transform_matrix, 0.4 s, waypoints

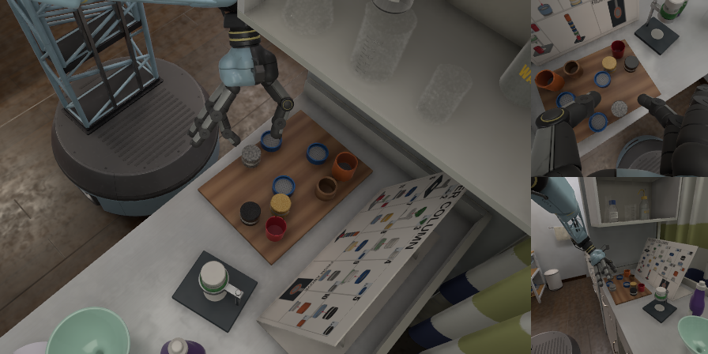R 629 -59 135, 51 -35 -79, -57 -82 -1, 63, tips 0 -44 175, 30 123 159, 0 42 178, -30 125 157. Camera 968 -471 909, -28 39 -87, 74 67 6
matrix: 0.642 -0.574 0.508 0.629 -0.456 -0.819 -0.349 -0.059 0.616 -0.008 -0.788 0.135; gripper: 0.063; thumb: 0.000 -0.044 0.175; index: 0.030 0.123 0.159; middle: 0.000 0.042 0.178; ring: -0.030 0.125 0.157

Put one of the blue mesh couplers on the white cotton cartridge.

matrix: 0.663 -0.554 0.503 0.603 -0.433 -0.832 -0.346 0.027 0.610 0.012 -0.792 0.074; index: 0.030 0.125 0.157; ring: -0.030 0.125 0.156
